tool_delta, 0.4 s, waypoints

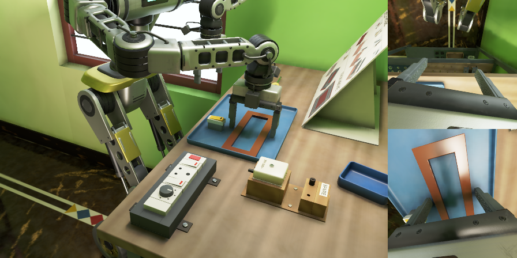R 163 451 769, 0 100 0, 91 0 -43, 99. L 57 413 1042, 0 100 0, 61 0 79, 110. Camera 470, 1 51 86, 100 -2 0

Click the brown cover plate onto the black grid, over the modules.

R500500501500500499460 L500500500
